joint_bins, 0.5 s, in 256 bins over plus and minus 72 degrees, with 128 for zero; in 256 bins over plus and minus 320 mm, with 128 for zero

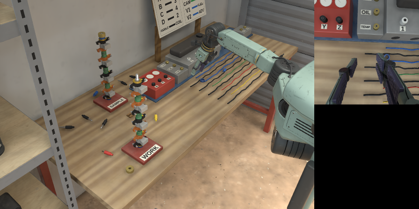R joints 57 89 -81 62 -95 77 -8, 893 -283 843, 34 2 -94, 21 -98 5, 46. Torso joints 614. Base. Camera -54 735 1674, 62 -50 -61, -63 -78 0

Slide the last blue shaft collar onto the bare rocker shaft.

114 123 126 87 125 115 119 98 128 128 128 128
